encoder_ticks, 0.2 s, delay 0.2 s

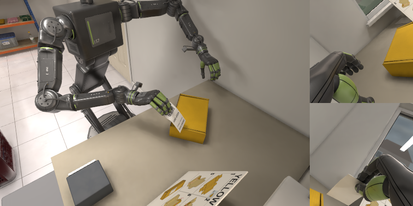R joints 37 37 -58 101 -50 -40 96, 619 -118 988, 85 18 -49, 48 11 87, 0, tips 15 42 123, 21 53 125, 4 53 125, -12 48 121, -27 50 110. L joints 97 55 -125 84 -12 3 108, 624 274 942, 35 -21 -91, -80 45 -41, 66, tips 15 -6 124, 21 -87 125, 4 -88 125, -13 -88 122, -27 -90 109. Torso joints 441. Base. Camera 872 -531 1460, -46 58 -67, 79 62 0
2474,2473,1385,3198,1484,1597,3142,0,15,42,123,21,53,125,4,53,125,-12,48,121,-27,50,110,3156,2675,631,3008,1915,2086,3280,66,15,-6,124,21,-87,125,4,-88,125,-13,-88,122,-27,-90,109,441,0,0,2048

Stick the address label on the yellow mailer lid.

2525,2327,1348,3076,1459,1647,3129,0,16,50,120,20,46,123,4,50,124,-12,48,121,-28,49,110,3156,2675,631,3008,1915,2086,3279,66,15,-6,124,21,-87,125,4,-88,125,-13,-88,122,-27,-90,109,441,0,0,2048
